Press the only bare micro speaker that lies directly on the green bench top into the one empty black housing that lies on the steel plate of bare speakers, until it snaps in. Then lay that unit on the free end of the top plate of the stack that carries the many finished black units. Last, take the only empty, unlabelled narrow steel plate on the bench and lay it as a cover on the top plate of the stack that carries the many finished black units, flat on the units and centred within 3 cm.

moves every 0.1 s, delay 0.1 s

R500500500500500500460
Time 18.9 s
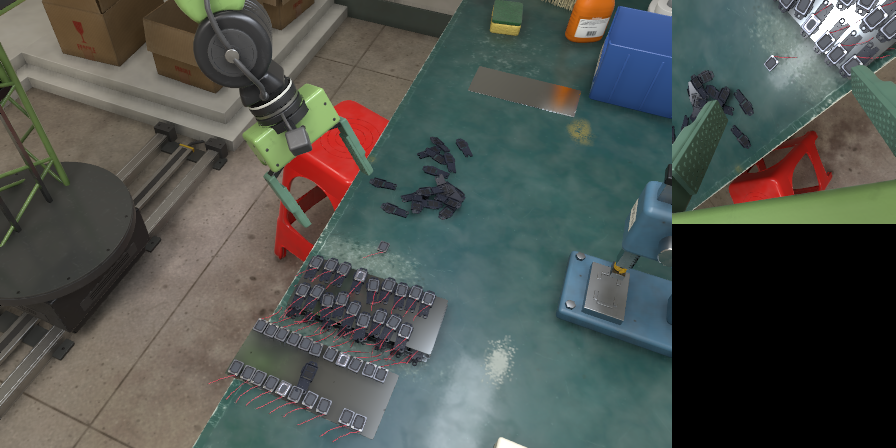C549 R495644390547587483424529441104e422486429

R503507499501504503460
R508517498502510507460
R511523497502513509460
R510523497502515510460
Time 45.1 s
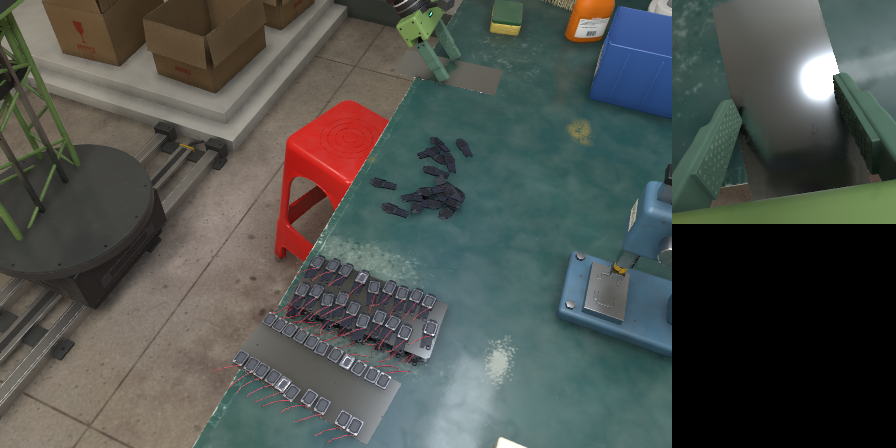C549 R555672506558577474459500409075e473517523

R494498502501500502500
R498493500
R500489500
R501493501
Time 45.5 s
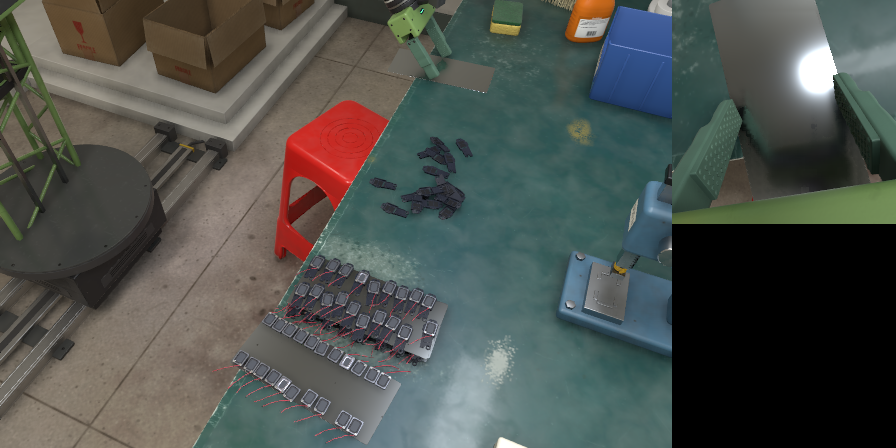C549 R552671508557578474458500409076e472514524

R500498500
R500500500
hold
R499500501500500500527
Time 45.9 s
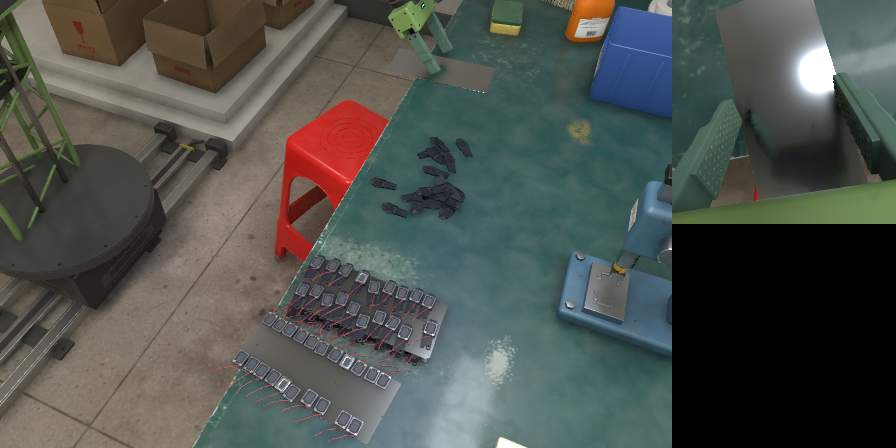C549 R552669508556579474459500409076e471513524

R490500504500499500500
R482499507500497500500
R478499509500496500500
R479500509500497500500
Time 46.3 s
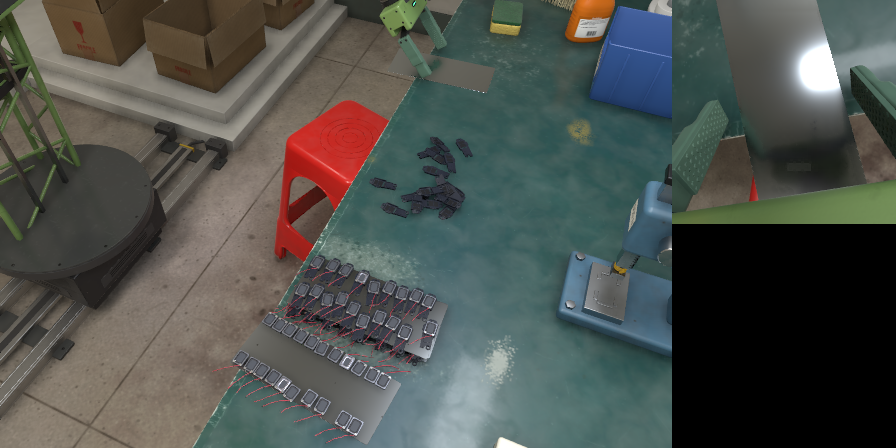C549 R547668510557579476461500408103e470511525

R484504507500498500500
R491509504
R496512501
R498510500
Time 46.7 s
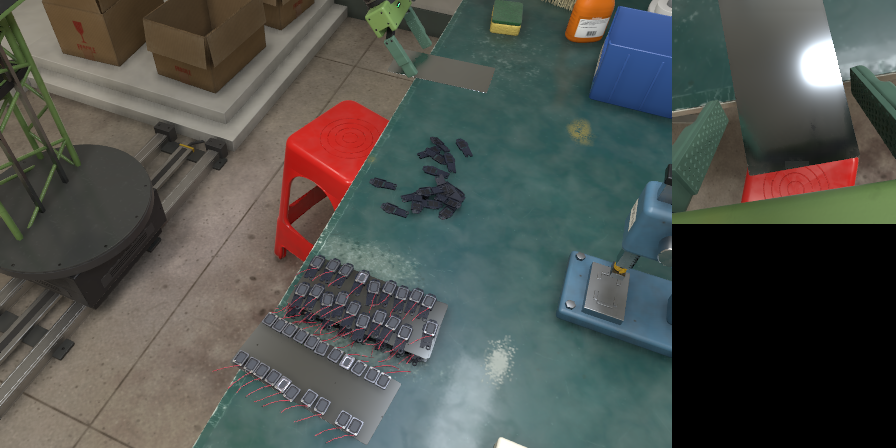C549 R541671513558578477464500407103e470510527

R500506500
hold
R500500500
hold
hold
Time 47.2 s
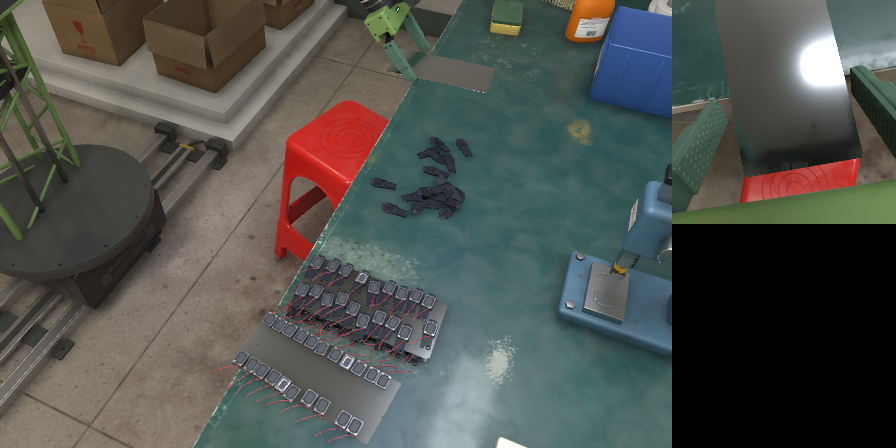C549 R540673513558579477464500407103e471513527

hold
R500500499
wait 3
R500500500500500500477
hold
hold
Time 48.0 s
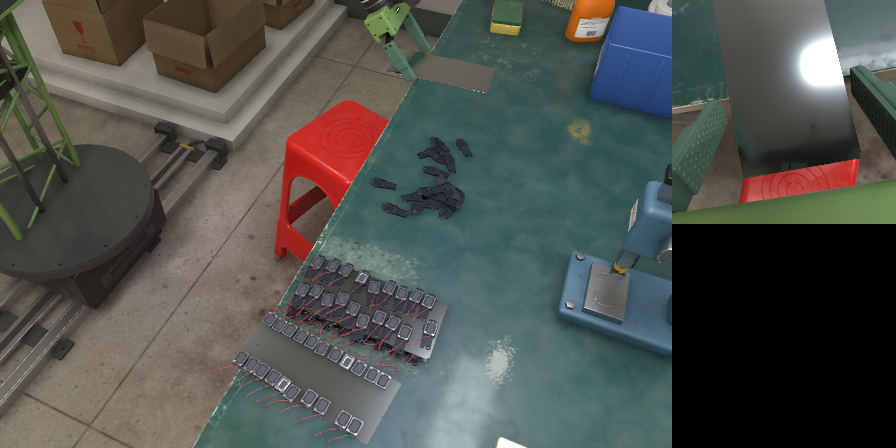C549 R540673513558579478464500407100e471513526

hold
hold
hold
R500497500
